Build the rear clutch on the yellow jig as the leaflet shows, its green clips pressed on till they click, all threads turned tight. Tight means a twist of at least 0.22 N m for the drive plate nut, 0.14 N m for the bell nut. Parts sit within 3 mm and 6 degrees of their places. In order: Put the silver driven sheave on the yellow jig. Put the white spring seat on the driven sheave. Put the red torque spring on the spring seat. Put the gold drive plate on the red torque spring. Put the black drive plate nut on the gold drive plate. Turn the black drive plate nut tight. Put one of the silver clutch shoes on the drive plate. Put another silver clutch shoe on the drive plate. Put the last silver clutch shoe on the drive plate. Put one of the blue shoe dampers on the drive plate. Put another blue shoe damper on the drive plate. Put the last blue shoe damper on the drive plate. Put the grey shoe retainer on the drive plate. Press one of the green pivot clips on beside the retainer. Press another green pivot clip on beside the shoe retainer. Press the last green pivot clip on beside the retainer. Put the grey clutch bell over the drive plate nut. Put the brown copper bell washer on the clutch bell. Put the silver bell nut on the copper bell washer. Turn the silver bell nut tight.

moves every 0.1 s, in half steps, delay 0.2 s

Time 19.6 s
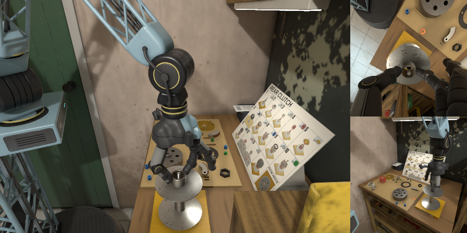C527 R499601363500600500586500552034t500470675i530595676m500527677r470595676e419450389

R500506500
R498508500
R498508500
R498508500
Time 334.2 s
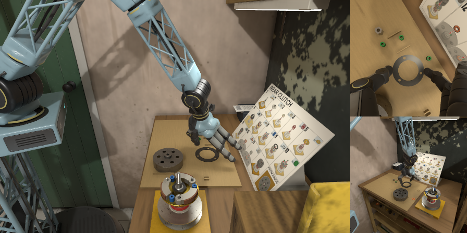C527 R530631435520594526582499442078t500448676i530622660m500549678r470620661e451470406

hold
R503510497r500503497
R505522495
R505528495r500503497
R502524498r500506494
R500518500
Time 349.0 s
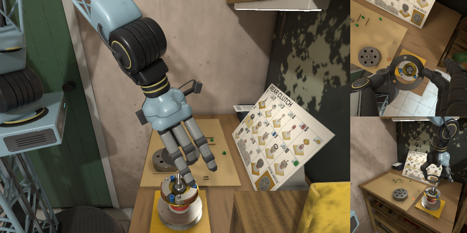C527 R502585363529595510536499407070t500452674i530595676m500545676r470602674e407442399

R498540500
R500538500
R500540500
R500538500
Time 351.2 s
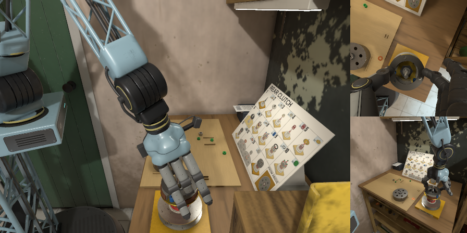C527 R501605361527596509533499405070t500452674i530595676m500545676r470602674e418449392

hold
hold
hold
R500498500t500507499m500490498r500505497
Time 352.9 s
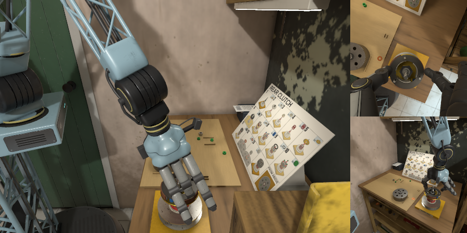C527 R501604361527596509532499405082t500446676i530623659m500551678r470620661e417448393

R537464555497508507500
R549480571497510507500t500504500m500497500r500501499
R553494578497510507500t500507497m500493497
R553508580497510507500t500510491m500490491
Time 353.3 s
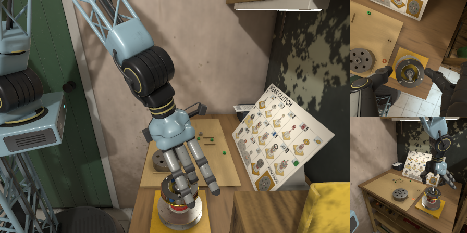C527 R506596369524597506528499404082t500446676i530624657m500551678r470625657e418446404

R555518580497508507500t500511487m500489487
R553528578498508509500t500511485m500490485
R552532576497510507500t500511489m500491490
R552536574497510507500t500507494m500491495
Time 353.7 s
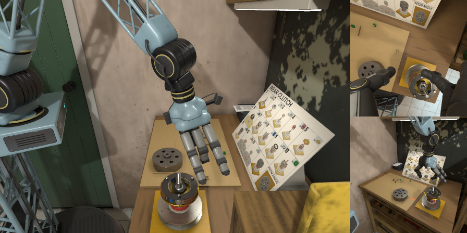C527 R517598385520598503522498402056t500459666i530624657m500538667r470625657e427450415

R552538574499510506500t500504498m500490499
R550538575499510506500t500502500m500490500e553540543
R549540573499510506500t500503501m500495500
R549540571497508507500t500505502m500496500
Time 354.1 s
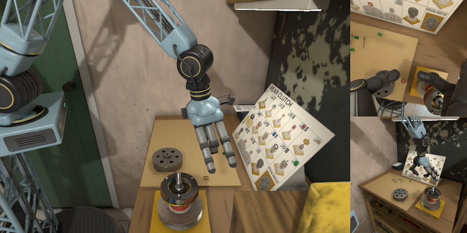C527 R529606402514599500514498401033t500468656i530624657m500525660r470625657e438457425

R549544571500508508500t500506501
R549546571499510506500
R546548569499510506500t500504500
R546548568499510506500t500501499m500496499r500499501
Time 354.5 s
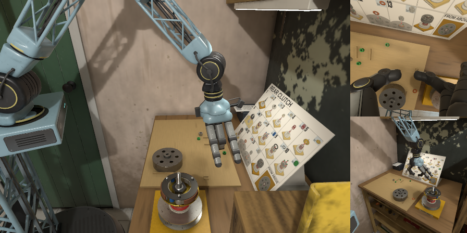C527 R537614414508600498508498400025t500473658i530624657m500521660r470625657e449468435

R543550562499508506500t500506497i500495504m500488495r500495504
R537550553499508506500t500502500i500501500m500501500r500500499
R530548542499508504500r500501499
R522544532501506504500
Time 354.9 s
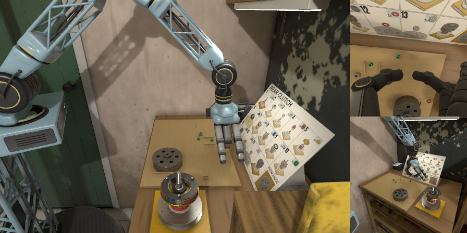C527 R546624427503600497502497400014t500477657i530622659m500514657r470622659e458480445

R512540518500504502500
R506532507500502502500
R503522503500502500500
R500510502
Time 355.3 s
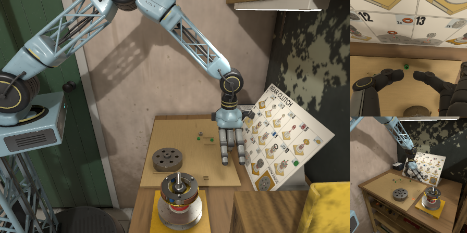C527 R550633433500600496498496400021t500477658i530624657m500521660r470624657e463488448

hold
hold
R500500500
hold
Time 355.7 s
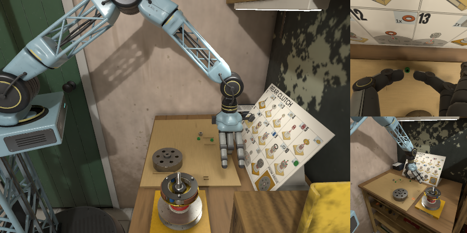C527 R550635433500600496497496400021t500477658i530625657m500521660r470624657e464488448

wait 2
R494512501
R490524502
R493530504
R498524502
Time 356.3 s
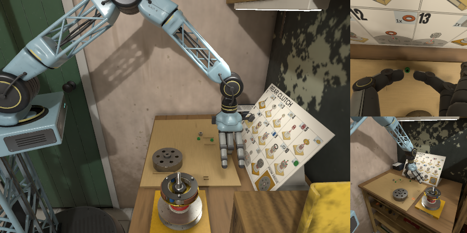C527 R549636433500600497497497400021t500477658i530625657m500521660r470624657e464489448

R498514500
hold
hold
Rt500502500m500499500
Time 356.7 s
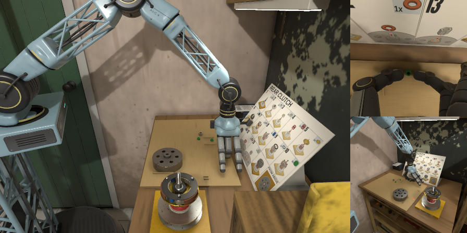C527 R549641434500600497497497400021t500477658i530625657m500521660r470624657e465491448

Rt500506500m500496500
hold
Rm500496500
Rt500503500m500496500
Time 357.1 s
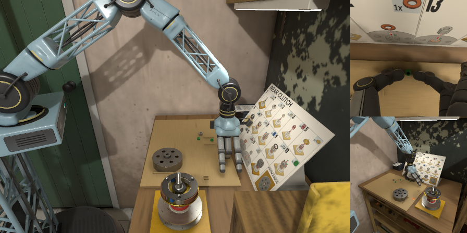C527 R549640434500600497497497400014t500481658i530625657m500518660r470624657e465491448

Rt500503500m500496500
Rt500500499i500499501m500498499r500499501
Rt500501499i500494505m500497499r500493506
Rt500502499i500493506m500497499
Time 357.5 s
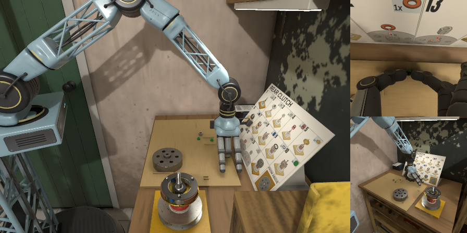C527 R549640434500600497497497400007t500484658i530625657m500514660r470624657e465491448

Rt500502499i500492506r500492506
Ri500492506m500497499r500492506
Ri500492506r500492506
Ri500493505r500492505
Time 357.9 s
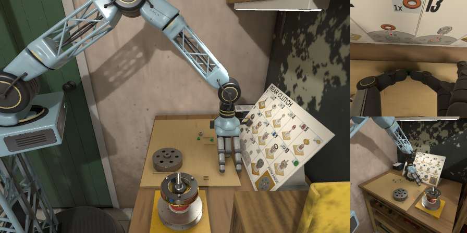C527 R549640434500600497497497400007t500484658i530617663m500514660r470616664e465491448

Ri500493505
R500494500t500503499i500494504m500496498r500496502
R500484500500498500500i500494503r500494503
R496466493500494500500m500495498r500494503
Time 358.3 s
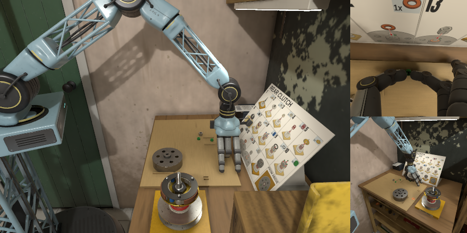C527 R549640434500600496497496400007t500484658i530608670m500514660r470608669e465491448

R487448480500486500500i500496502r500495503
R477434460502480500500
R464430442500476500500t500503498i500498501
R454434424500474500500
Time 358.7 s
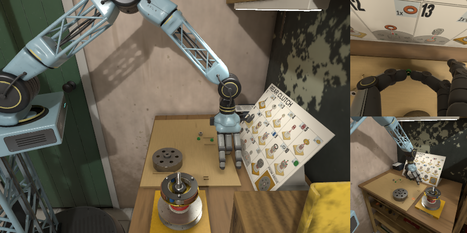C527 R547633431501600496504496400007t500484658i530602673m500514660r470602673e461483445

R449440419500472502500
R448444413500470502500
R448448413498470502500
R445450412498472500500
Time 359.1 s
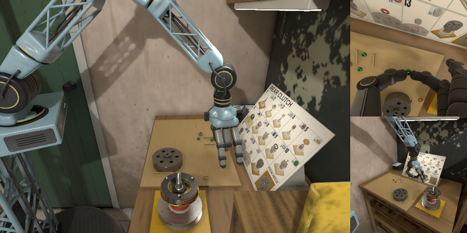C527 R537618414501600497525497403007t500484658i530601673m500514660r470601673e452470434

R445450412500472500500
R445452410500472502500
R445452410500472502500
R445454410498472500500
